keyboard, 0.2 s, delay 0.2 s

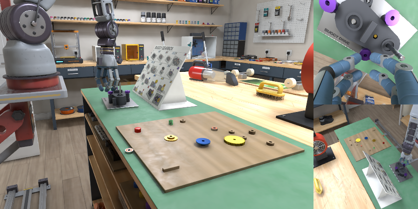R -223 206 1010, -3 100 -8, 82 -2 -57, 14, tips 18 -15 147, 18 15 147, -18 14 147, -18 -15 147. Base. Camera 289, 0 27 96, 100 0 0

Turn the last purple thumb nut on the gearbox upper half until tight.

> d2 f1 q7
